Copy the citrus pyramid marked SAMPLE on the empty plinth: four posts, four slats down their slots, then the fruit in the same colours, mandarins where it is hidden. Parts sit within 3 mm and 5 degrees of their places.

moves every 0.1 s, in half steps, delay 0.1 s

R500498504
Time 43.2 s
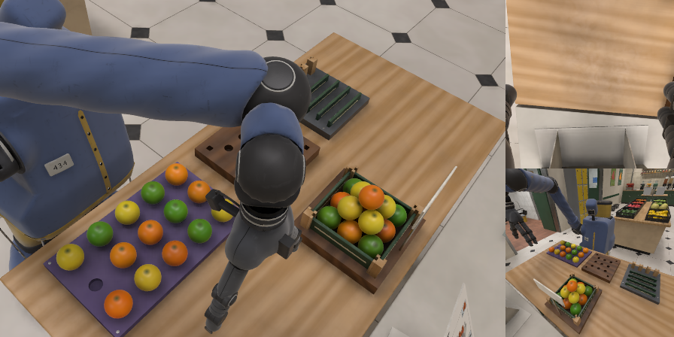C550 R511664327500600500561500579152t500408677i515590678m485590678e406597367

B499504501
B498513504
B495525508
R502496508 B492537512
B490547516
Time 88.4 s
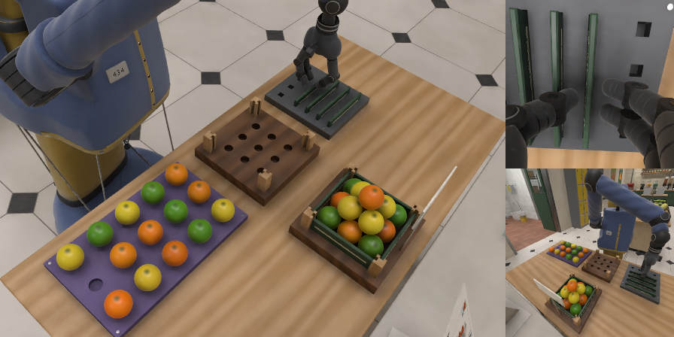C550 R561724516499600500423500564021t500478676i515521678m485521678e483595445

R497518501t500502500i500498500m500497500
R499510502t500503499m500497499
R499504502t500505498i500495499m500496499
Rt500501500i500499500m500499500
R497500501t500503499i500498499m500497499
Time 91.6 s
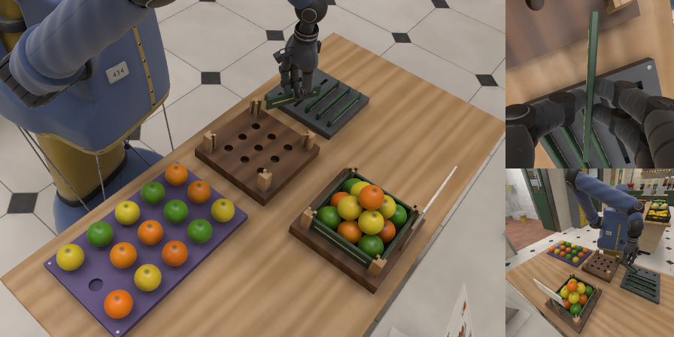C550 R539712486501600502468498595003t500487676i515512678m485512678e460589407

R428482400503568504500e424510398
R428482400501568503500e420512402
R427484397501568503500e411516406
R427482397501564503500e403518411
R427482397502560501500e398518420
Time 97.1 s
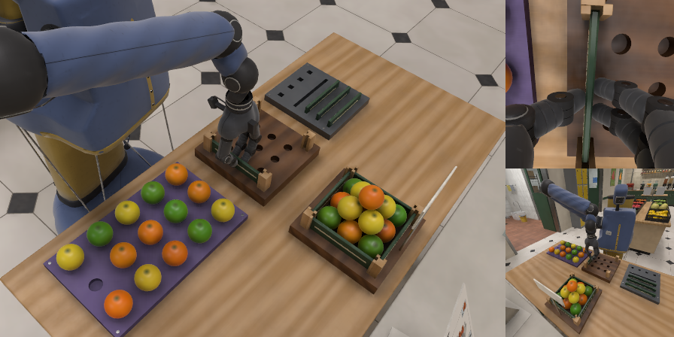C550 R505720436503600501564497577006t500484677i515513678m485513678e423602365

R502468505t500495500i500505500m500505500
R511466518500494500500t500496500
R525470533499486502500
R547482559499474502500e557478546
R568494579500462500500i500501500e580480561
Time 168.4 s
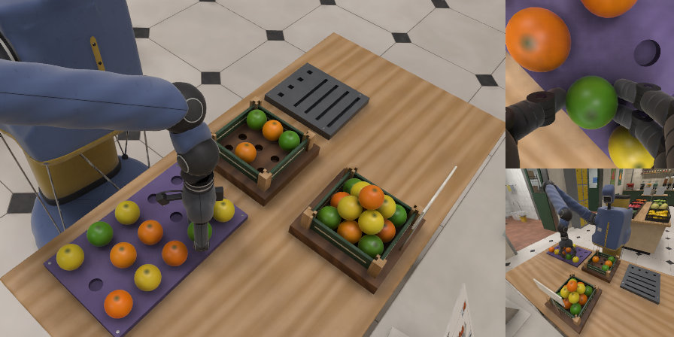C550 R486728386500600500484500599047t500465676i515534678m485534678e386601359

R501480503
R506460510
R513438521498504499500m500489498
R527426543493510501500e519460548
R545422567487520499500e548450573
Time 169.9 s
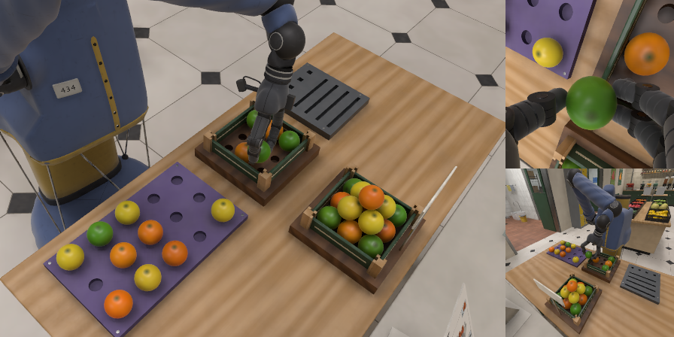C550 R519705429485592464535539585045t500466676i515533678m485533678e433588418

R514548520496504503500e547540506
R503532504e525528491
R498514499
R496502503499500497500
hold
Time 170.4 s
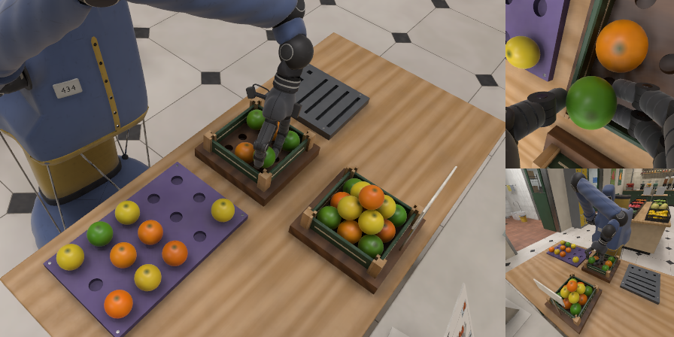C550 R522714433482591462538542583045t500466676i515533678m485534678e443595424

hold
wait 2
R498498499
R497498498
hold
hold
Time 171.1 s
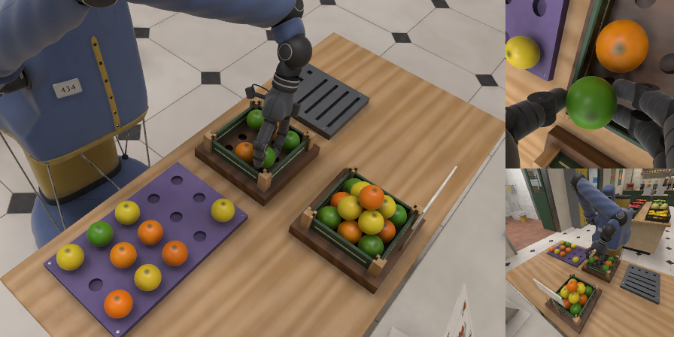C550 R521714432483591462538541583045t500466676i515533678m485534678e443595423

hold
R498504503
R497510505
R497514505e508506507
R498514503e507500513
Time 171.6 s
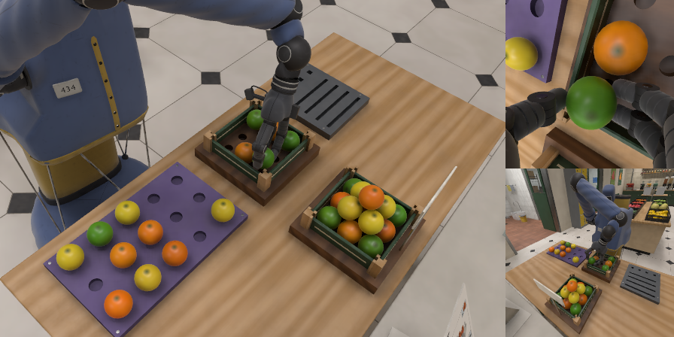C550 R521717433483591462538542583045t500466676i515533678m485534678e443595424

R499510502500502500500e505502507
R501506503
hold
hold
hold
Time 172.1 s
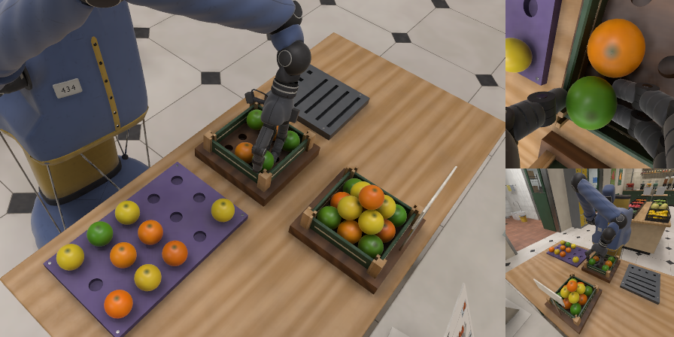C550 R521719433482591462539542582045t500466676i515533678m485534678e444596425

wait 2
Rt500507499i500495499m500494499e505508491
R499496502t500501500i500499500m500499500e506512485
R498492503t500498500i500502500m500501500e505508491
R500486504t500498500i500503500m500503500
R500474504t500497500i500504500m500504500
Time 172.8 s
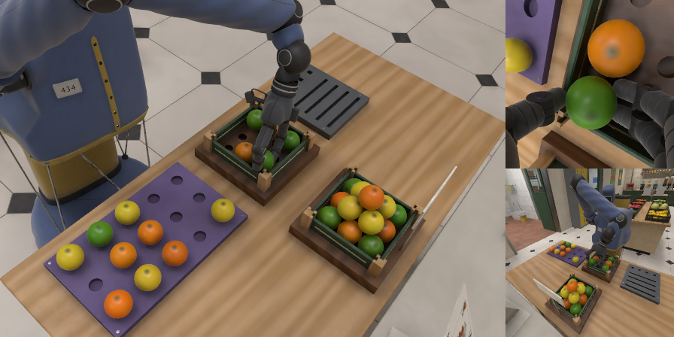C550 R521718433482591463539541582050t500463676i515535678m485536678e444596423

R498464503t500497500
R490454497502498501500i500502500e477472512
R479448488503496499500t500498500i500502500e459456511
R448448471504492497500m500501500e423432498
R420458455506488497500t500499500e395426466
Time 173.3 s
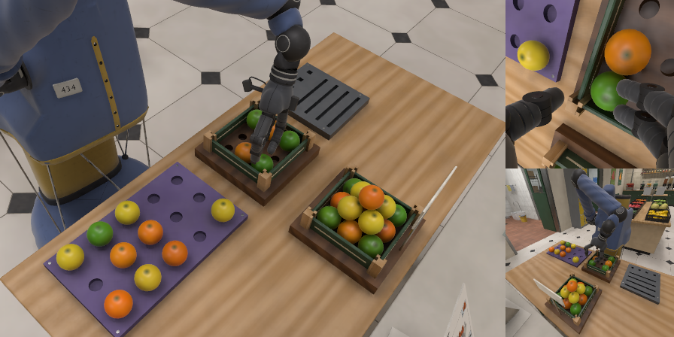C550 R518708432483591463537540584056t500460676i515538678m485538678e438590426

R403472443512486495500t500499500e387444423
R401488440514484496500e388468393
R401498440514482496500e387484386
R400500441514480496500e382492388
R399502443515478497500e377500392
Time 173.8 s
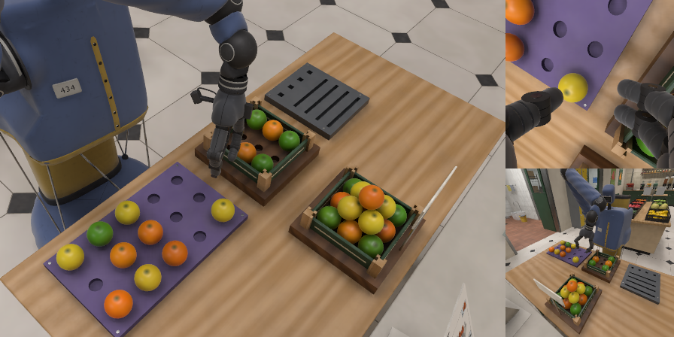C550 R493704417492595471525530592057t500460676i515539678m485539678e409576406

R397504442517478498500e374508397
R398506440516478500500e371516402
R396504439516478500500e366524408
R396504437516478500500e361530417
R391504436516478500500e358536427
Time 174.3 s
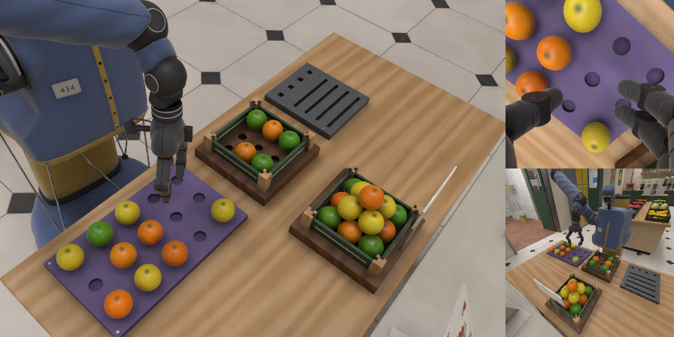C550 R462706399500599486503514599057t500460676i515539678m485539678e365580375

R389508435515478502500e360542435
R391512436514480503500e368546444
R400518441511484504500e383554448
R416526453508488502500e410570440
R436532466505492503500e440566448
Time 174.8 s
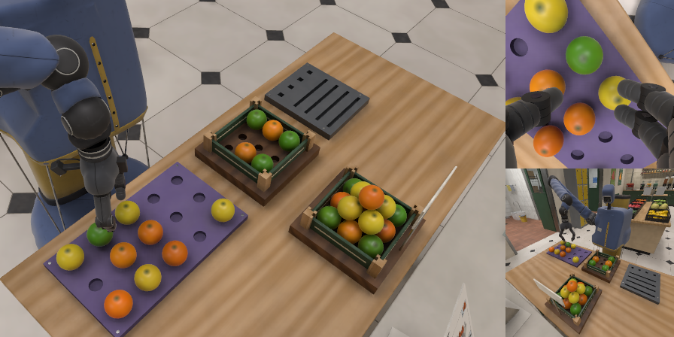C550 R435711383501600499486501599057t500459676i515539678m485539678e331594359

R465530480
R487522495
R499508502
R501500503499500502500
hold
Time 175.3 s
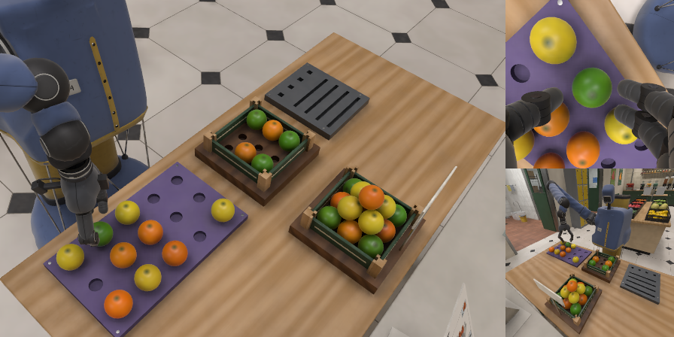C550 R430716381500600500484500599057t500459676i515539678m485539678e327600355

hold
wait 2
R502496505
hold
hold
R501498503
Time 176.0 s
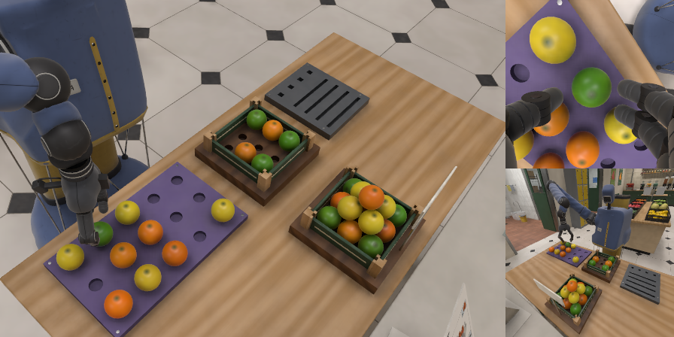C550 R430716381500600500484500599057t500459676i515539678m485539678e328599355

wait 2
R503508504
R503526504
R503542504
R501546503
R501538503e509518484
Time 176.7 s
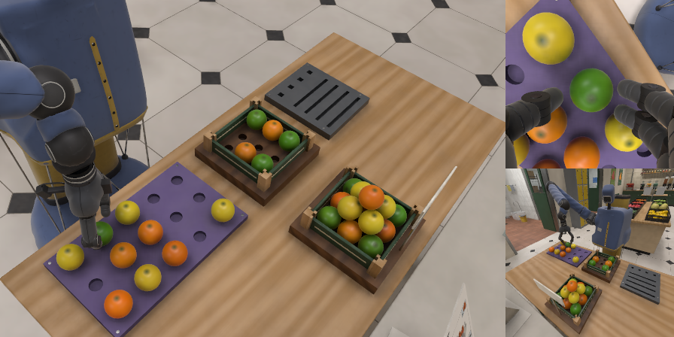C550 R431721381499600500484500599057t500459676i515539678m485539678e330602353

R499526502
R501512503
hold
hold
Rt500501500m500499500
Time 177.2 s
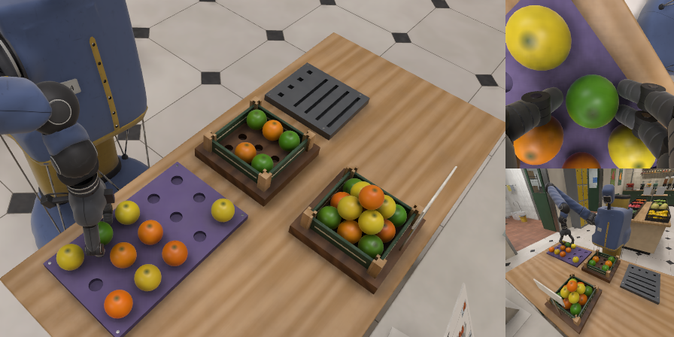C550 R431728381500600500484500599057t500460676i515539678m485539678e333604351

Rt500505500i500495500m500495500
hold
Rt500505500m500495500
Rt500500501i500500501m500499500
Rt500505499i500496499m500496499
Rt500510497i500492498m500492498
Rt500514496i500489497m500489497
Rm500490498
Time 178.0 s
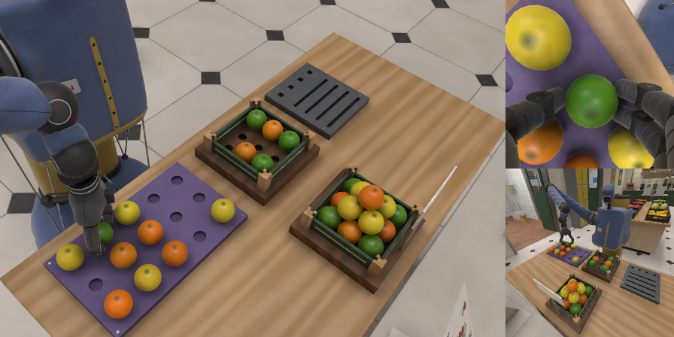C550 R431728381500600500484500599047t500465676i515535678m485534678e333604351

R500490504t500513497i500489498m500489498
R500476504
R508452511498502499500
R521428523497504498500t500513497e499464530
R541420546494510499500e531446543
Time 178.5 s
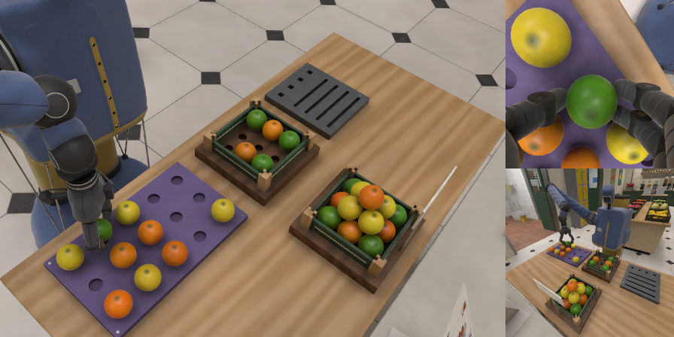C550 R432721382500600500485500599045t500466676i515534678m485533678e332600354

R565422571491518500500e570436551
R582438587488526500500e603448545
R586456592486532501500e622456548
R582474590486534501500e628456558
R582482587486534501500e629458568
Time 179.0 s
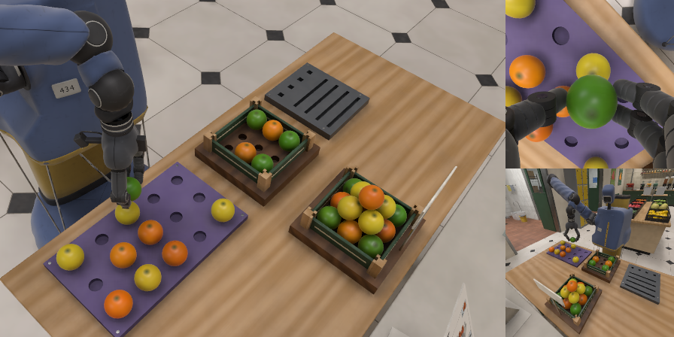C550 R451705401499599488507512599045t500466676i515534678m485533678e360584370

R578488585486534501500e630464575
R576492582486532504500e629474580
R574494581486532504500e627482585
R574496581486532504500e624490590
R576498582487532507500e622496596
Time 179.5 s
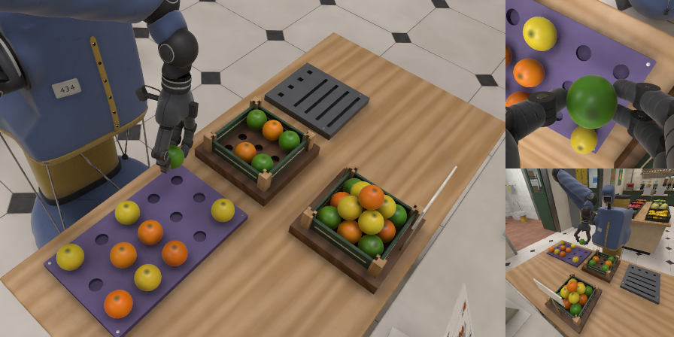C550 R469703420491597477533525591045t500466676i515534678m485533678e388577388

R577500583487532507500e621504603
R579506584487532507500e619516606
R581512585489530508500e620530604
R576524577492524507500e616546584
R562540565493518505500
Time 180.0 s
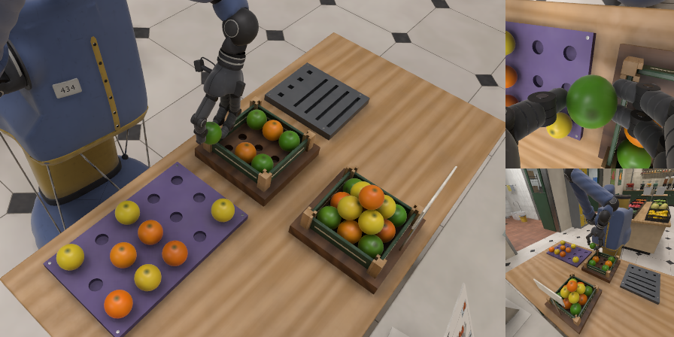C550 R490704441477593470556538574045t500466676i515534678m485533678e421580417

R542546544496512503500
R519538522
R504522505498500499500
R497508501
hold
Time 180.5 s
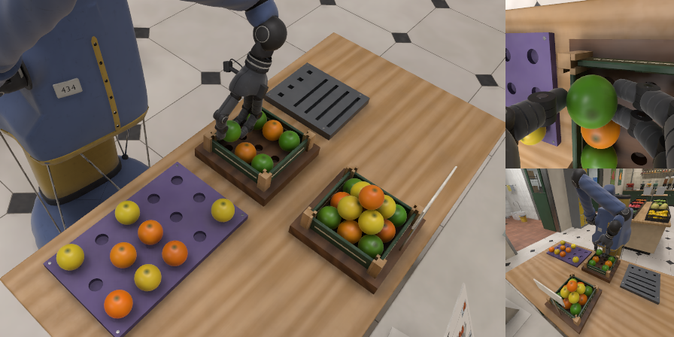C550 R500714451471591469562542566045t500466676i515534678m485533678e438589426

R499498502
hold
hold
hold
R496498500
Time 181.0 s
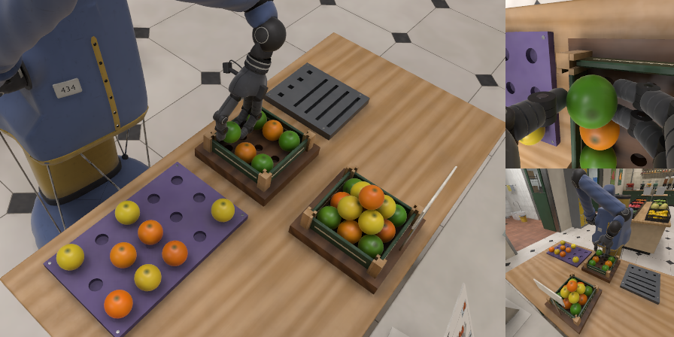C550 R500714451471591469562542566045t500466676i515534678m485533678e438589426

hold
hold
hold
R500504500500502500500e501500503
R500512500e502498505
R500514500e503502502
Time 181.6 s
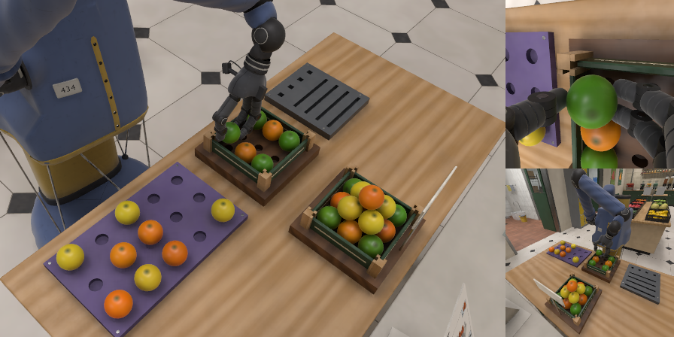C550 R500715451471591469562542566045t500466676i515534678m485533678e438589426

R499514502e506508494
R499510502e505508491
R499506502e504506493
Re502504497
hold
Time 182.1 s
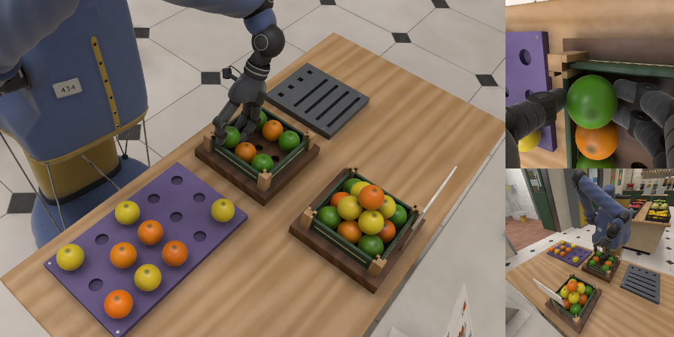C550 R500719451471591470562542566045t500466676i515534678m485533678e439590426

hold
hold
Rt500506499i500495499m500495499
R499496502t500501500i500499500m500499500
R501492503t500499500i500502500m500502500
R503486504t500498500i500503500m500503500
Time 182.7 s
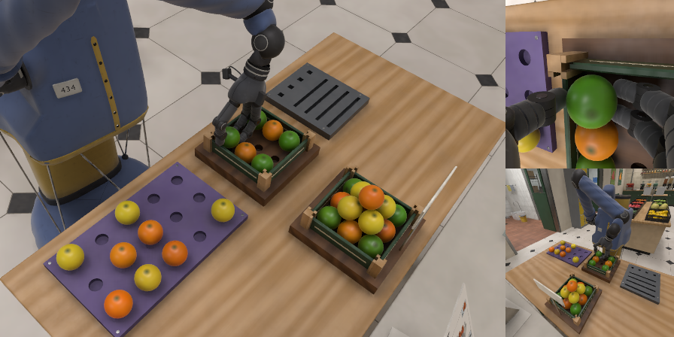C550 R500719451471591469562542566047t500465677i515535678m485534678e439590426

R503476504t500497500i500504500m500504500
R499464502t500497500i500503500m500503500
R493452496501500498500t500497500
R488444484503496499500t500497500e458464502
R469446453505490496500m500501500e424442492
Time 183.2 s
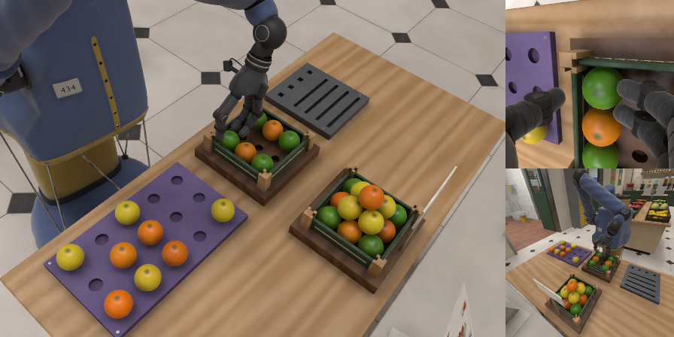C550 R500712451472591470563542566055t500461677i515539678m485538678e435587427

R451456424508484493500e396438457
R440474407512478491500e385452419
R437494400513474489500e389474392
R439508401516472488500e391494376
R439516404518470489500e392508375
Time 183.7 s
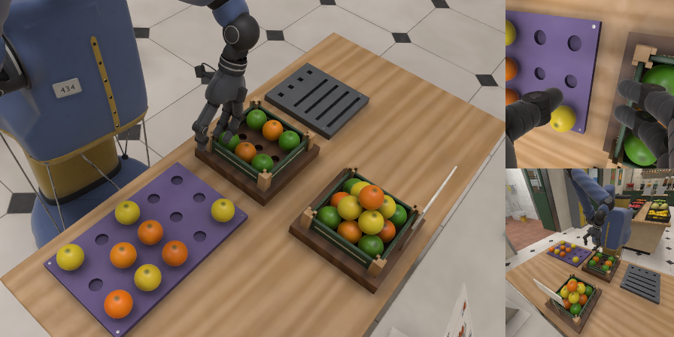C550 R488703431482595474553532579057t500460676i515539678m485539678e410574413

R439520404517470491500e390518381
R439522404517470491500e388526384
R439524401517470494500e385534390
R436526397519470495500e386542397
R437526400516472495500e392544411
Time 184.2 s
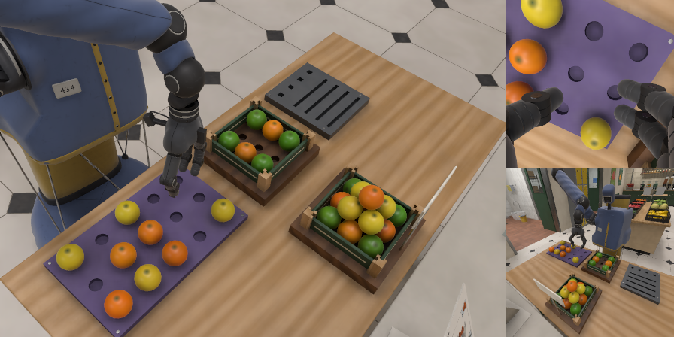C550 R472709405496599488530513595057t500460676i515539678m485539678e379579382

R444522411513478498500
R457516434510484499500e432548437
R472510457504490500500e457544446
R482506474502496501500e477532464
Re491516483
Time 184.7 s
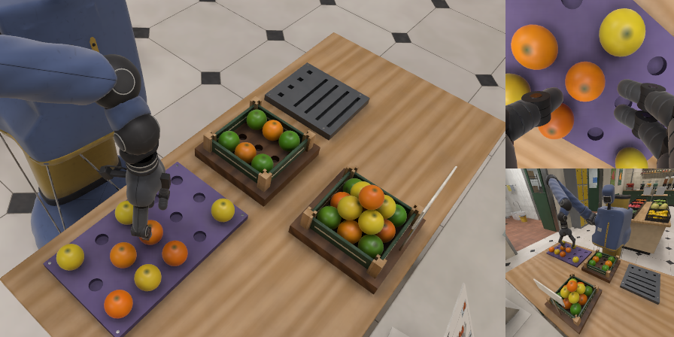C550 R459715385500600500512500599057t500459676i515539678m485539678e357591362

R499498502
hold
hold
hold
hold
R501496503
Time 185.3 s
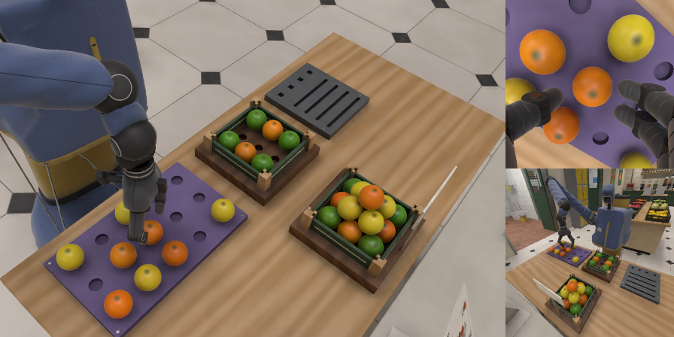C550 R458716383499600500511500599057t500459676i515539678m485539678e356592361

R503496504
hold
hold
hold
R500516504498498499500
R500536504
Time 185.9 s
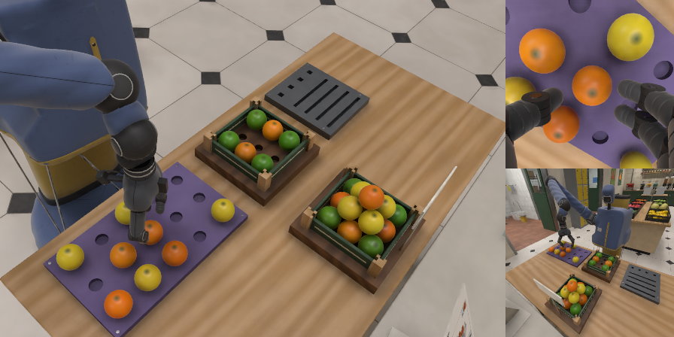C550 R458716383499600500511500599057t500459676i515539678m485539678e356592361

R500546504
R501544503
R498532503
R498520503
R500508504e502504497
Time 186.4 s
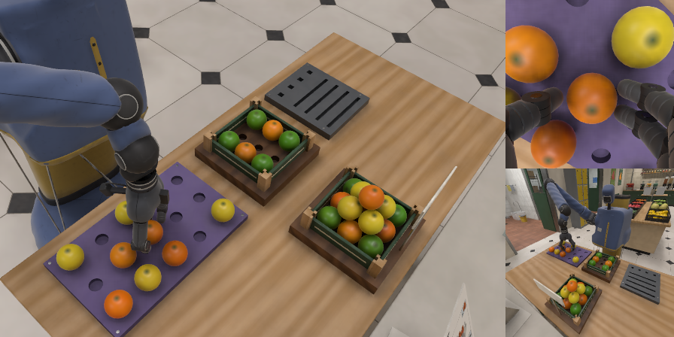C550 R458727383499600500511500599057t500459676i515539678m485539678e360598356

R501502503
hold
hold
Rt500505500i500495500m500495500
hold
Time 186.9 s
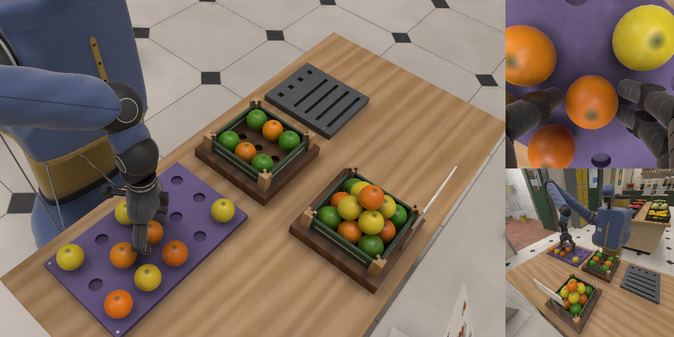C550 R458728384500600500510500599056t500460677i515538678m485538678e361597357

Rt500505500m500495500
Rt500501500i500500501m500499500
Rt500505499i500497499m500496499
Rt500510497i500492498m500493498
Rt500514496i500489497m500489497
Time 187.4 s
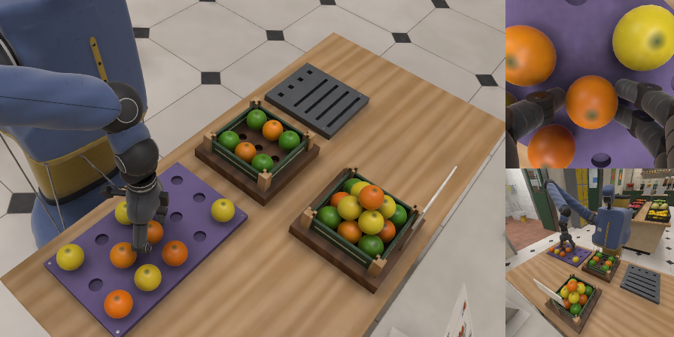C550 R458728384500600500510500599048t500464676i515535678m485535678e361597357

hold
R503490504t500513497i500490498m500489498
R505480507
R517472519497496501500
R539464536494490499500
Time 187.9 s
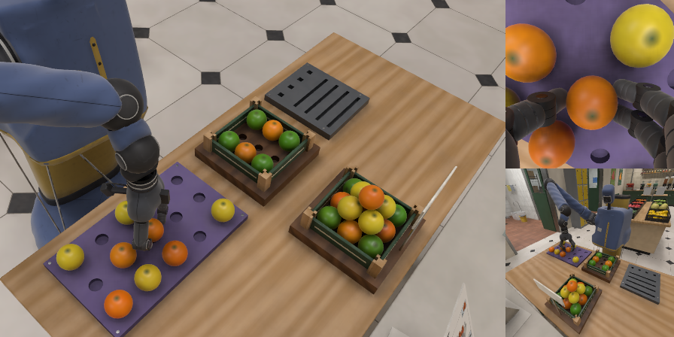C550 R459726384500600499510501599045t500466676i515534677m485534678e361597357

R563460556491482500500e567464549
R581460573487472499500e591454567
R591462583484466500500e600456579
R593464584480462498500e597460584
R593464584480460495500e587462590
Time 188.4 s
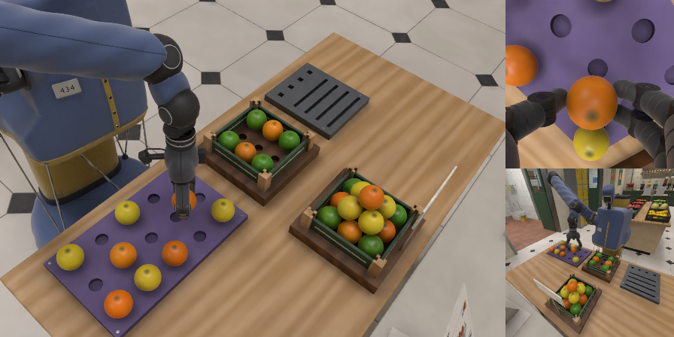C550 R478716400501599488487512598045t500466676i515534677m485534678e380586372

R592462586481458494500e577464592
R592464586482456492500e567470588
R593464584481456489500e558474585
R591468583482456487500e554482579
R593472584483458486500e548488573
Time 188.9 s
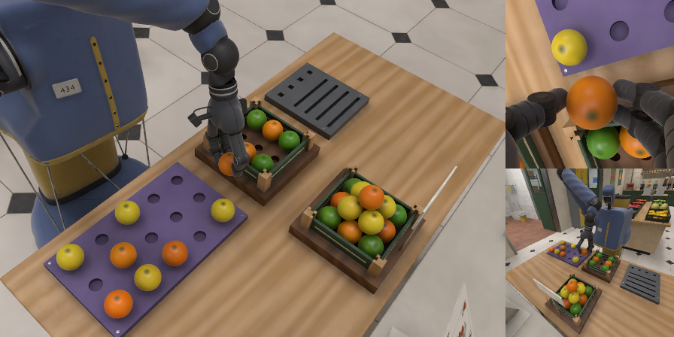C550 R503707422515595473452531582045t500466676i515534677m485534678e401577398

R593484584485460487500e552496566
R592498582487464486500e556506559
R580516570491472488500e558514544
R558538551494482490500e556524527
R535544531497490494500e545526509
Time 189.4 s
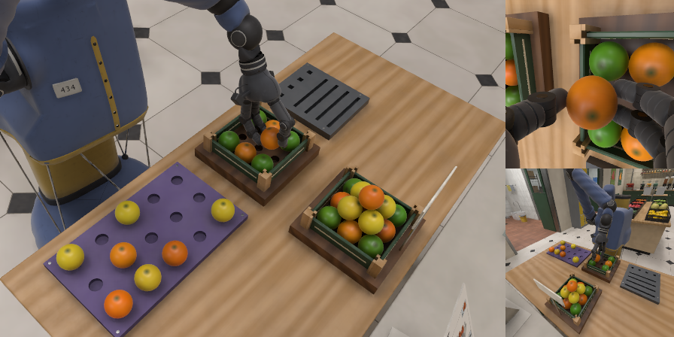C550 R527708442532590469433545559045t500466676i515534677m485534678e416576417

R513538514500494496500e529522498
R501522503
hold
hold
R499498502
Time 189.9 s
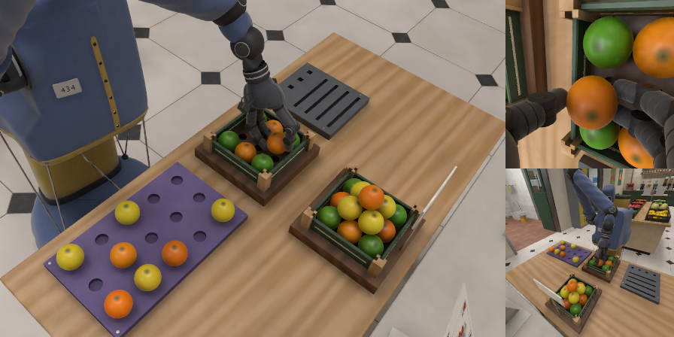C550 R530715444536589470432546557045t500466676i515534677m485534678e423580419

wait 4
R499498502
hold
hold
R500506500499500502500
R499514497
R501518498499500502500
R500514500
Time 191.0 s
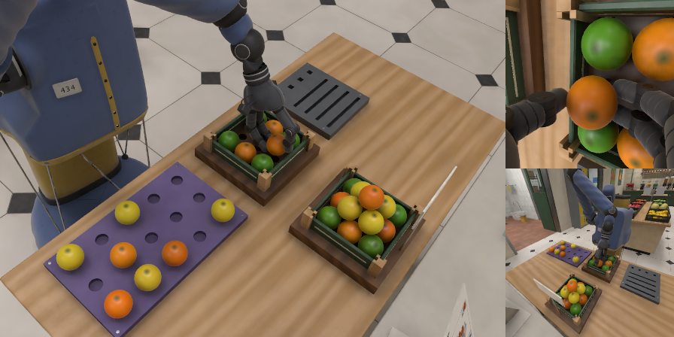C550 R530717444535589470432546557045t500466676i515534677m485534678e424581418

R499510502
R499506502
hold
hold
R498498503
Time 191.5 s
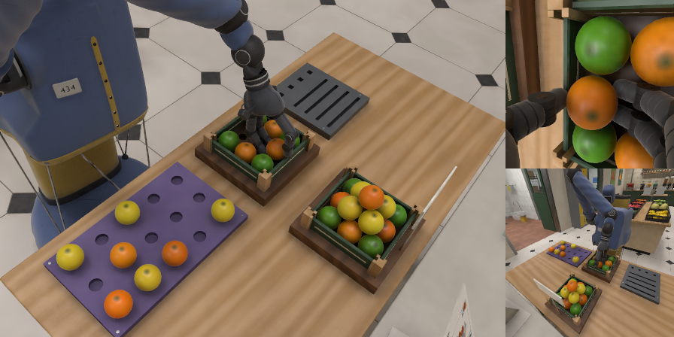C550 R530720444535589470431546557045t500466676i515534677m485534678e426582418

hold
hold
hold
Rt500506499i500495500m500495499
R499496502t500501500i500499500m500499500
R498492503t500499500i500501500m500501500
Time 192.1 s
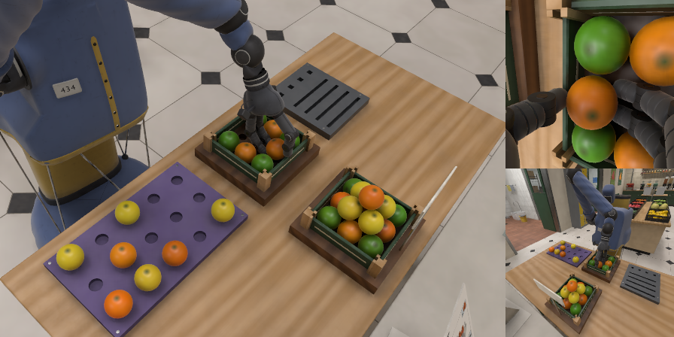C550 R530720444535589470431546557046t500466676i515534678m485534678e426582418

R495486504t500498500i500503500m500503500
R495476504t500497500i500504500m500504500
R496464503t500497500
R494452494500502500500e472480500
R485448482501502503500t500498500e461478492
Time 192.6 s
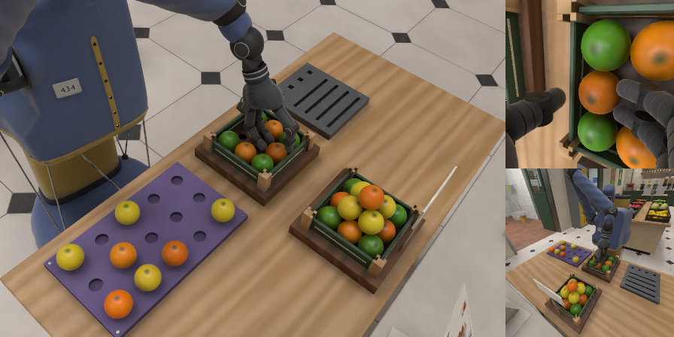C550 R529713444535589470432546557054t500462676i515538678m485539678e421579418

R464454454503504506500t500498500i500501500e447482463
R443464426507506508500m500501500e433488435
R429480405512508511500e430496417
R424496398513510514500t500499500e432504413
R424506398514512517500e436514414
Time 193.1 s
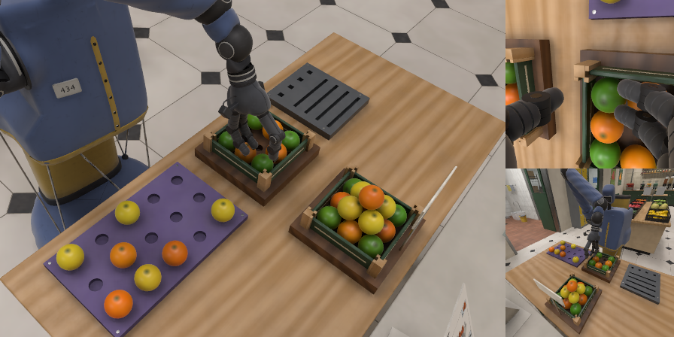C550 R516705427527593474432537563057t500460676i515539678m485539678e407576406

R423510400514512517500e439520417
R425510400515514518500e438520422
R425510400516514516500e438522426
R426512399516512516500e438524431
R424512398514512515500e439526438
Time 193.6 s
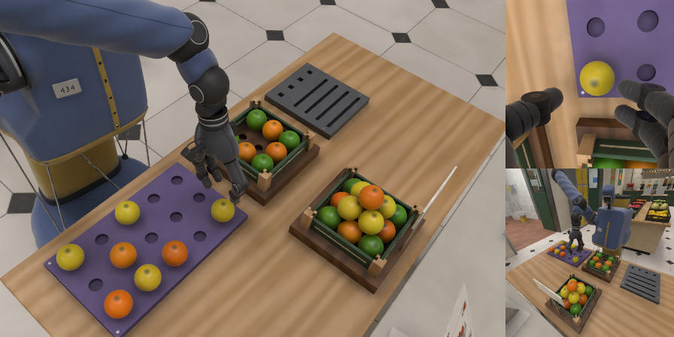C550 R495708400512598486436518575057t500459676i515539678m485539678e388580384

R425512400513512514500e442526444
R427512406514510512500e445538435
R436516418510508510500e452550430
R449520435507506508500e467544445
R470520460e484532463
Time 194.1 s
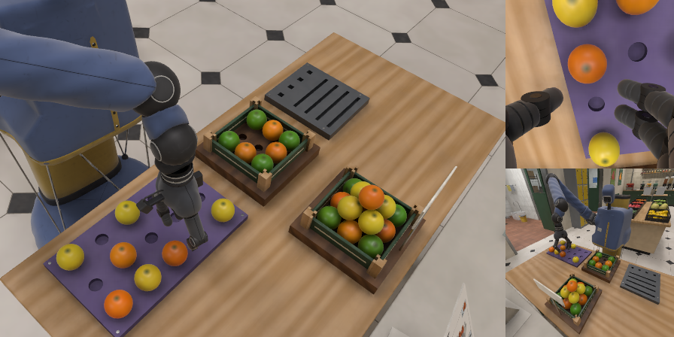C550 R475713374501600499442501581057t500459676i515539678m485539678e369591364

R486514483501502503500e497524473
R495510497e504518484
Re504508493
hold
hold
